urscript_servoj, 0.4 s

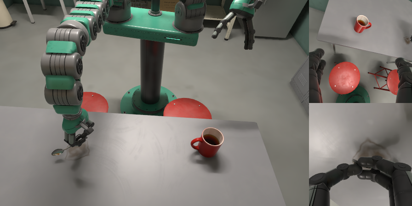R joints 1 30 -6 -3 0 33 35, 856 -108 53, 3 1 -100, 91 -41 3, 0, tips 0 -6 127, 12 4 130, -12 1 128. L joints 36 -2 12 34 9 9 62, 487 380 320, 62 -11 -78, 21 -93 29, 126, tips 0 75 145, 12 -74 147, -12 -74 147. Camera 1205 196 717, -66 -8 -75, -18 98 5
servoj([0.0132, 0.5220, -0.0982, -0.0507, 0.0004, 0.5827, 0.6041]) # right
rq_move(255) # right
set_thumb([0.000, -0.006, 0.127]) # right
set_index([0.012, 0.004, 0.130]) # right
set_middle([-0.012, 0.001, 0.128]) # right
servoj([0.6358, -0.0400, 0.2147, 0.5851, 0.1495, 0.1540, 1.0838]) # left
rq_move(0) # left
set_thumb([0.000, 0.075, 0.145]) # left
set_index([0.012, -0.074, 0.147]) # left
set_middle([-0.012, -0.074, 0.147]) # left

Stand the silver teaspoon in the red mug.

servoj([-0.0122, 0.5195, -0.0812, -0.0477, 0.0012, 0.5819, 0.5949]) # right
set_thumb([0.000, 0.004, 0.122]) # right
set_index([0.012, -0.008, 0.122]) # right
set_middle([-0.012, -0.004, 0.125]) # right
